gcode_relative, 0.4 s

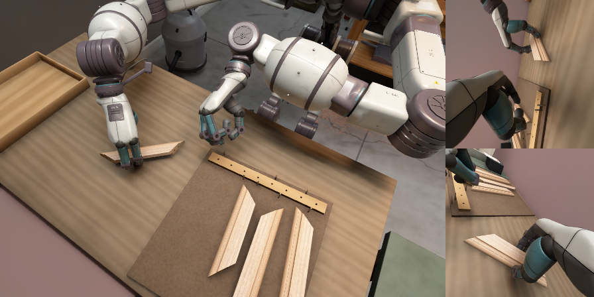R 874 -236 27, 2 2 -100, 72 70 3, 37, tips 21 27 153, 30 85 155, 6 85 155. L 742 -21 84, 37 61 -70, -90 42 -11, 4, tips 24 -41 133, 27 -76 136, 9 -54 93. Base. Camera 1097 162 640, -49 -28 -83, -53 85 3

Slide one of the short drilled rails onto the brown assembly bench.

T1 G91 G1 X5.9 Y-18.8 Z0.2 A0.0 B0.0 C0.0 S23.1
T1 M100 (thumb) 0.1 1.2 -0.7
T2 G91 G1 X0.0 Y0.0 Z0.0 A0.0 B0.0 C0.0 S4.2
